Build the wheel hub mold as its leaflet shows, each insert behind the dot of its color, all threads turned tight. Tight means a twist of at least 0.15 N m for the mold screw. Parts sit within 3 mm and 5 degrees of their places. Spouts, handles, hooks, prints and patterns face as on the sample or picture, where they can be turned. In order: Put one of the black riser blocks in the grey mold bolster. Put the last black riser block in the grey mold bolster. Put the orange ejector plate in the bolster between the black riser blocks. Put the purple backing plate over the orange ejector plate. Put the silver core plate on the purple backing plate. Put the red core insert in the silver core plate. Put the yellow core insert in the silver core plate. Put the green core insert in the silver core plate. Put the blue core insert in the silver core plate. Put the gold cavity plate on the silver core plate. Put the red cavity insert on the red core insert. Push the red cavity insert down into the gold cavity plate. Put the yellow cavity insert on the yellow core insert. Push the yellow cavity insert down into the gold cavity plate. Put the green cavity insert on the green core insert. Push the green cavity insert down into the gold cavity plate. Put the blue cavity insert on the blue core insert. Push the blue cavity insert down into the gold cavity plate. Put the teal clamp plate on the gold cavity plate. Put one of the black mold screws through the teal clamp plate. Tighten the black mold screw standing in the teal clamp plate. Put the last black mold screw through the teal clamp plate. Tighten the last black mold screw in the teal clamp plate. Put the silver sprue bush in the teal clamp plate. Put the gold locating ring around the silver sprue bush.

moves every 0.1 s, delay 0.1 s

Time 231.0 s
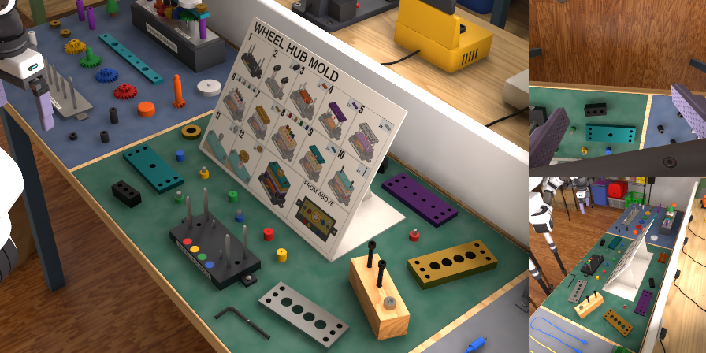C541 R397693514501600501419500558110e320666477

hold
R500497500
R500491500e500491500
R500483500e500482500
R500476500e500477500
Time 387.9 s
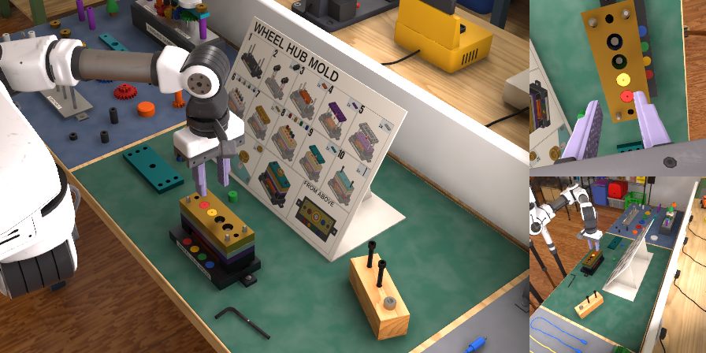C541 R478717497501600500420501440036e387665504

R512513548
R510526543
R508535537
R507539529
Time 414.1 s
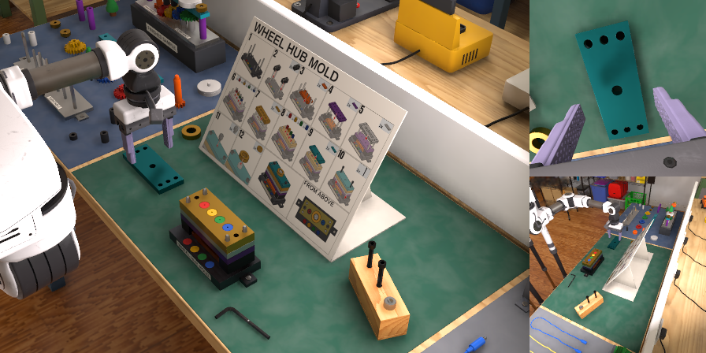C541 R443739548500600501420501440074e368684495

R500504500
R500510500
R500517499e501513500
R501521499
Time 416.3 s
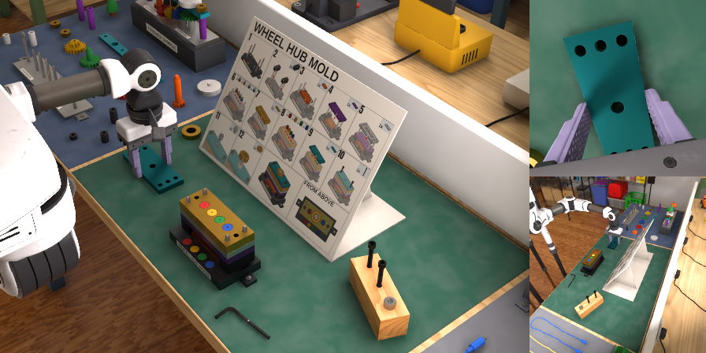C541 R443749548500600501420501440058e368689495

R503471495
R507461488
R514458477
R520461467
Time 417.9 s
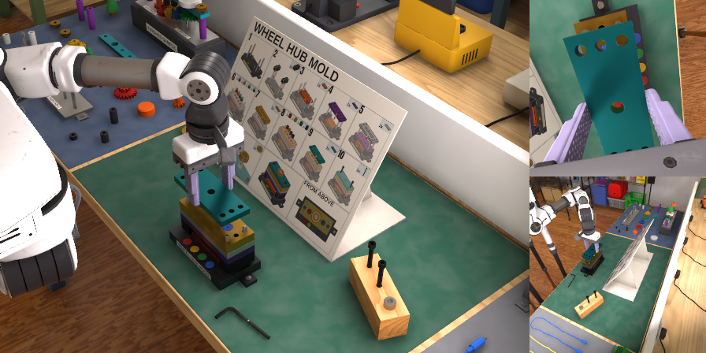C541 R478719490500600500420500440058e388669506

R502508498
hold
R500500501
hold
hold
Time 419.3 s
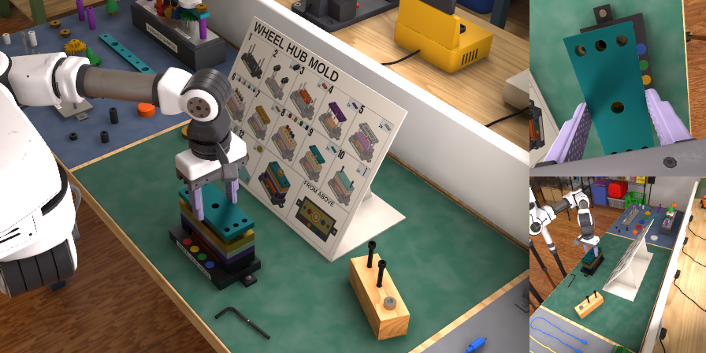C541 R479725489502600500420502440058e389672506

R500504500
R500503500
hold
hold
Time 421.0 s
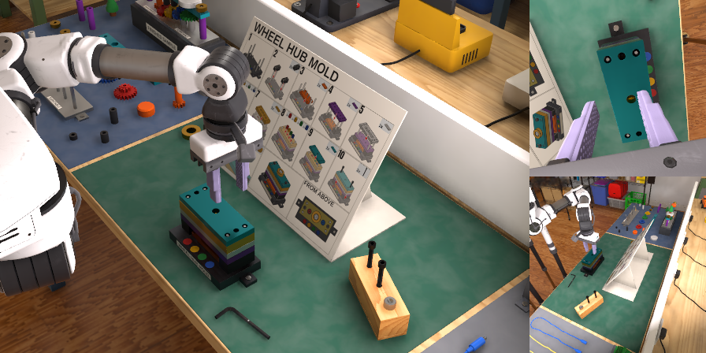C541 R488714486501600499420500440035e397665508

R553500482
R553500482
R553501483
R553501483
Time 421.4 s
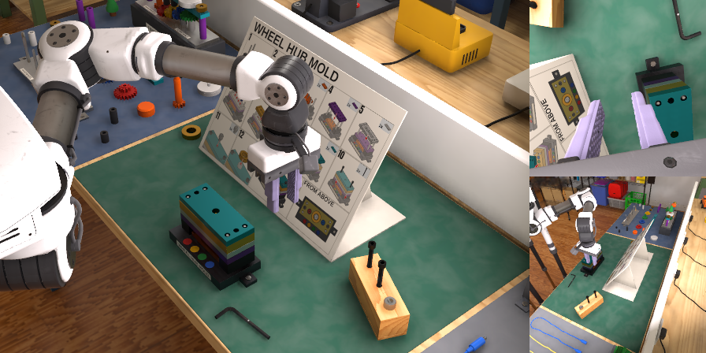C541 R511714478500600499420500440031e423662511

R553501483500500500500
R553500483
R550503483
R544507485501500499500
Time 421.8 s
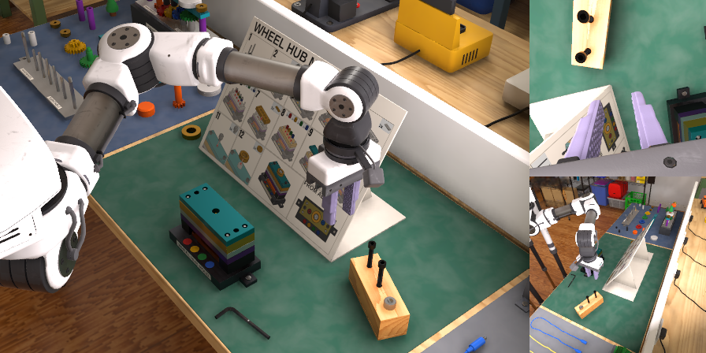C541 R533714471500600499420499440031e447661507

R532511490
R517514495500500498500
R505512499
hold
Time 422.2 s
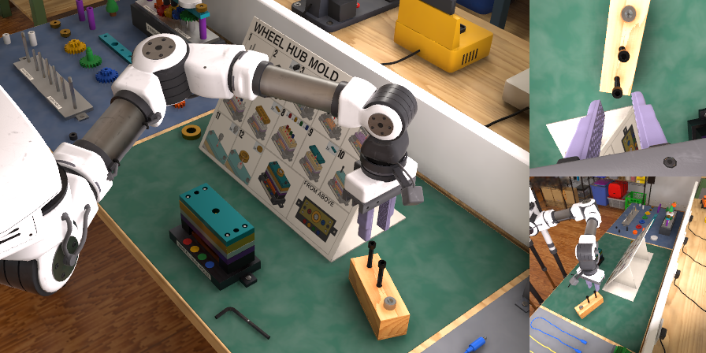C541 R545719467501600500420501440031e460663502

R500501500
R500500500
hold
R500503500
R500509500
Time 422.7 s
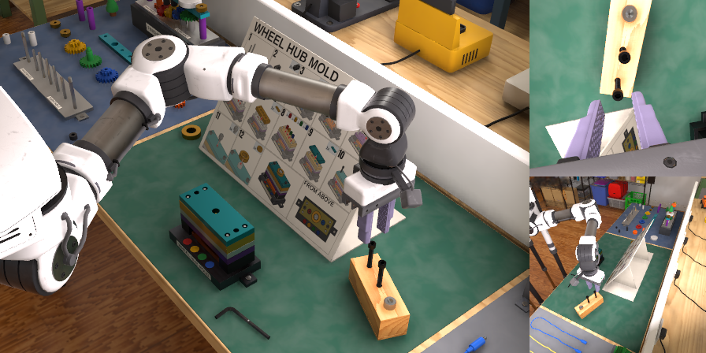C541 R545719467502600500420501440031e460664503

R500513500
R500515500
R500512500
hold
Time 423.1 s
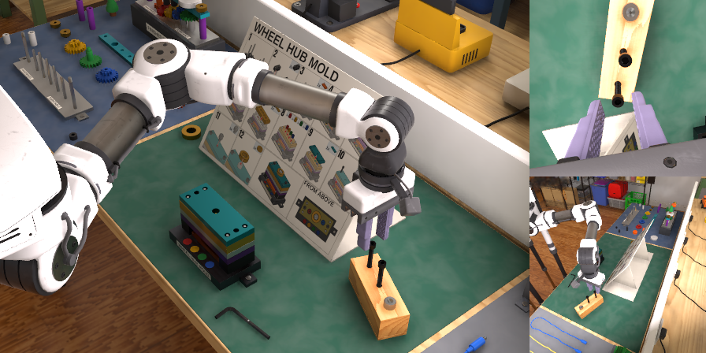C541 R545724467502600500420501440031e460666503

hold
R500499499500499500469
hold
R500500500
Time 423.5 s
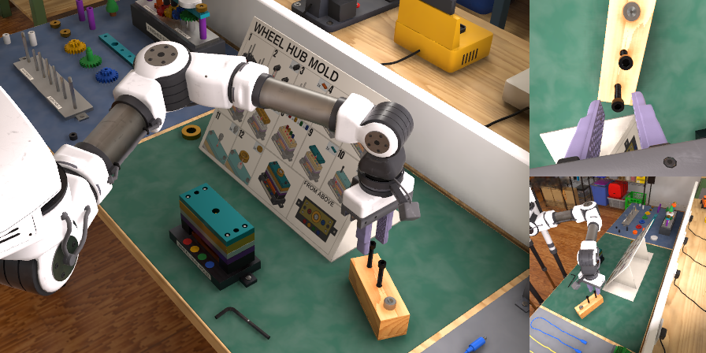C541 R545725467502600500420501440031e460667503

hold
hold
hold
hold
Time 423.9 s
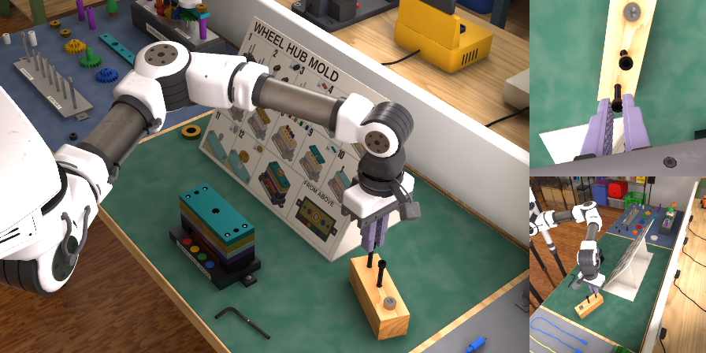C541 R545725467502600500420501440012e460667503

hold
R500494500
R500486500
R500472500
R499460501
R492453504
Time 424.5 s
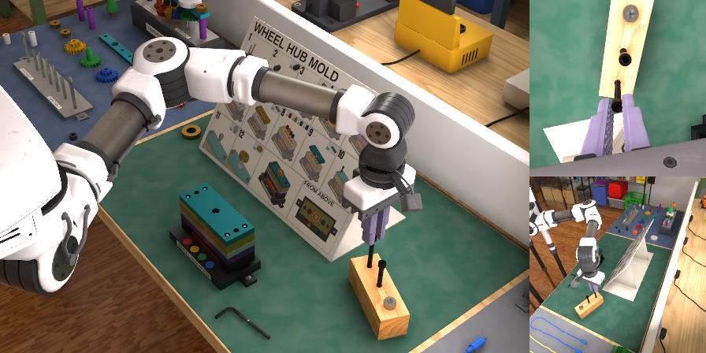C541 R545719467502600500420501440012e460664503

R483455508
R469468514
R457483520
R450491523
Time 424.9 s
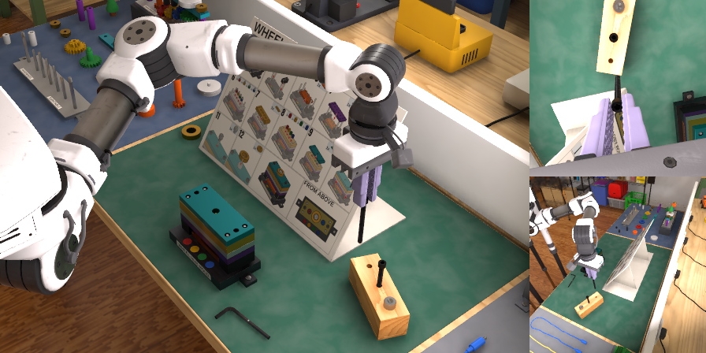C541 R538702470502600500420502440012e453655503

R449493523500501501500
R450493523e449503509
R450494523500500501500e449505506
R449494523e448506503
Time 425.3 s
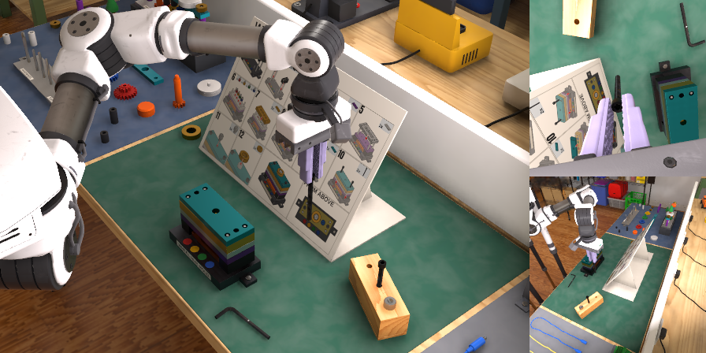C541 R517698480502600500420501440012e431655508

R449493523500500501500
R449493523e445496493
R450494523e443489486
R449493523500500501500
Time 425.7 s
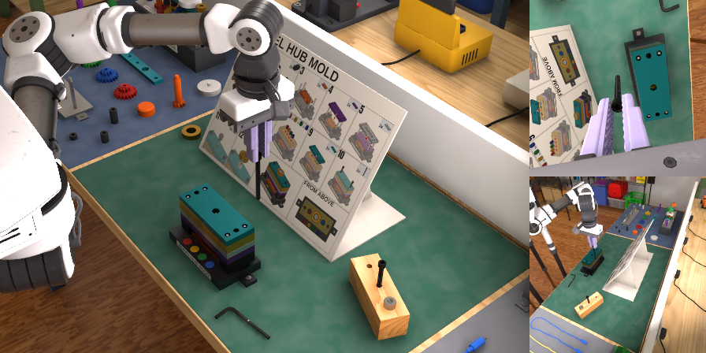C541 R495696490501600500420501440012e408656508

R451494522
R458504519e455499482
R467514516501500500500e462497482
R480517509e476502489
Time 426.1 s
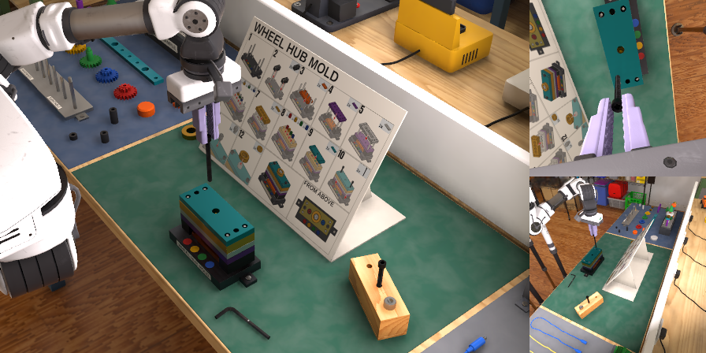C541 R475694499501600500420501440012e386655501

R493515503500500499500
R500509501
hold
hold
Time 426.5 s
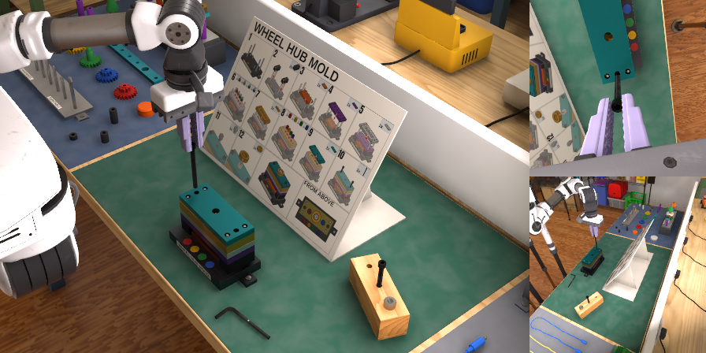C541 R470700502501600501420502440012e379657498

R500504500502500501500
R500507500503500502500
R500507500
R500505500501499501500
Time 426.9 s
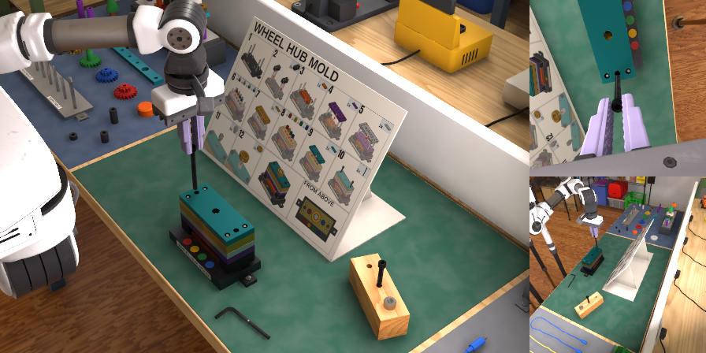C541 R470702502500600503420502440012e380657499

hold
hold
hold
R500500500
R500498500
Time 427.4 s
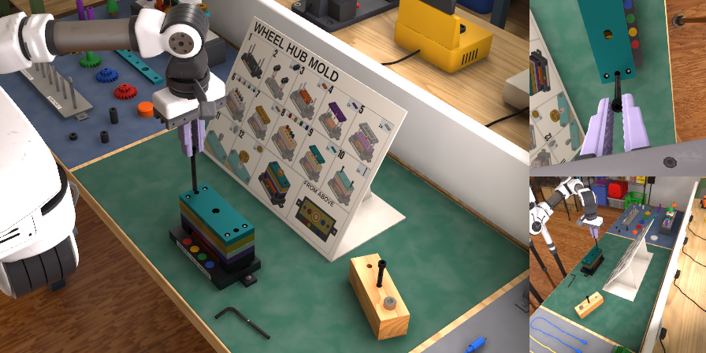C541 R470703502499600504420502440012e380656499

hold
R500499499
hold
R500501500
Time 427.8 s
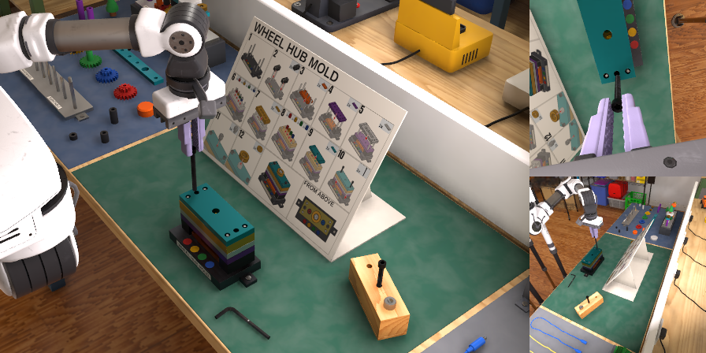C541 R470702501499600504420502440012e380656499

R500502500
R500502500
hold
R500502500
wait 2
R500500500
R500498500
R501498499
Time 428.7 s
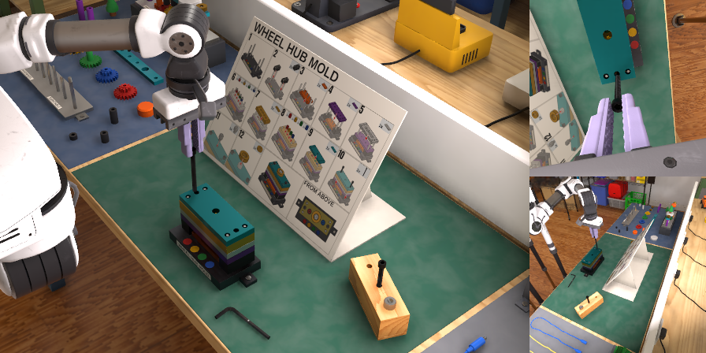C541 R470703501499600504420502440012e380656499

R502498498
R502500498
R501501499
R500502500
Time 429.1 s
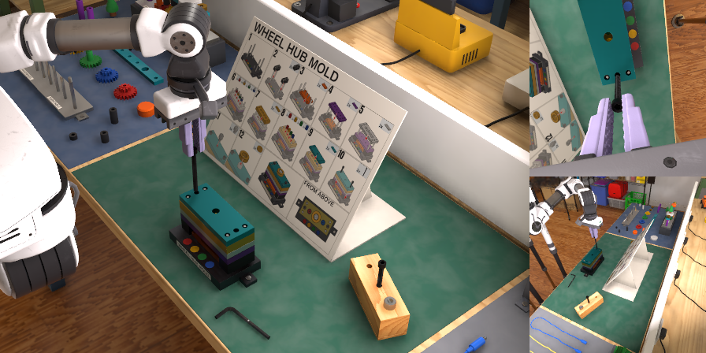C541 R470702501499600504420502440012e381656499

R500502500
R500502500
hold
hold
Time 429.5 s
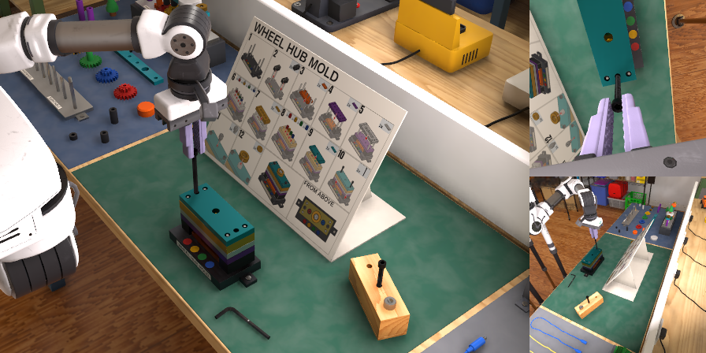C541 R470703501499600504420502440012e381656499

hold
R499503501
R498508502
R498514502
R499520501
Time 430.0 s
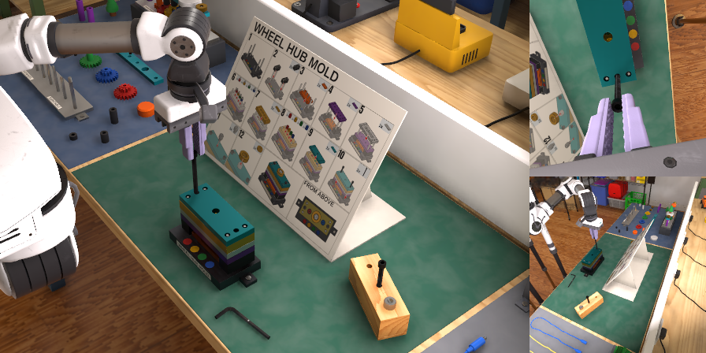C541 R470705501499600504420502440012e380657499

R500525501
R500529500
R501528500
R500525500
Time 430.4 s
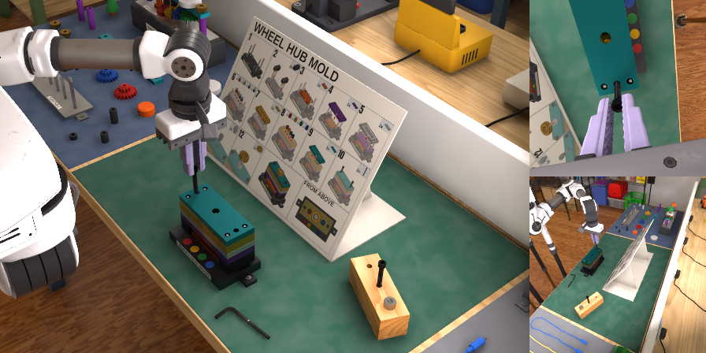C541 R470715502499600504420502440012e380662500

R500518500
R500512499
R500507499
R500504500
